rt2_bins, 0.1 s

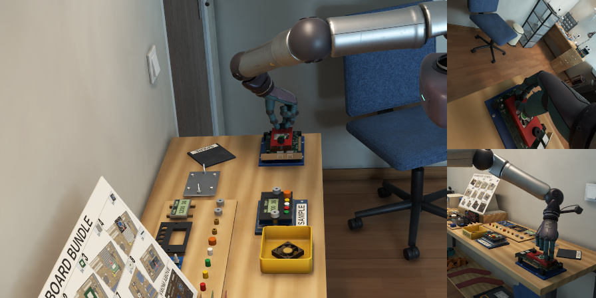R 509 -252 885, 1 0 -100, -81 -58 0, 11, tips 15 35 124, 24 61 125, 6 60 125, -10 40 59, -21 40 53. Base. Camera 335 1633 1756, 16 -88 -44, -99 -14 -8

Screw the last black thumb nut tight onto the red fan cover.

0 128 128 128 128 128 83 255 128 130 127 128 127 128 128 127 127 128 128 128 128 128 127 128 128 128
